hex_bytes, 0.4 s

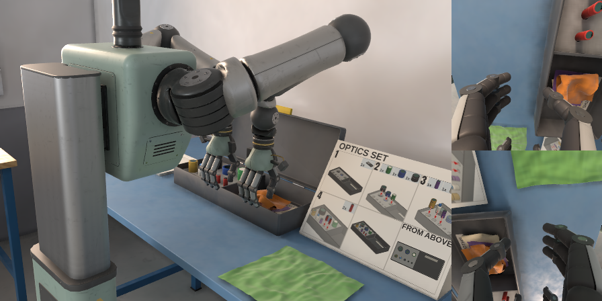R 110 520 1223, 0 100 -1, -76 -1 -65, 54, tips 0 -37 145, 23 35 147, 0 35 147, -23 35 147. L -2 521 1351, 0 100 0, 76 0 65, 54, tips 0 37 145, 23 -35 147, 0 -35 147, -23 -35 147. Base. Camera 647, 1 30 95, 100 -2 0

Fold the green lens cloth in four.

80880C7FC7F27FB7FE9378008008008008008008008008008008008007F97F97FD8038028009158008008008008008008008008008008008006E45267F5
